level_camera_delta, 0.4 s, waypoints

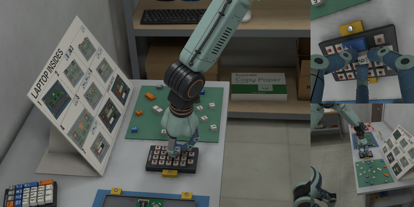R -18 914 1048, -12 98 18, 55 22 -81, 16, tips 0 -15 147, 14 9 146, -14 8 146. Base. Camera 960, -5 59 81, 100 8 0

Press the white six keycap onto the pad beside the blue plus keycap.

R500502500500500500485t500502500i499499499m502499499 B500500500
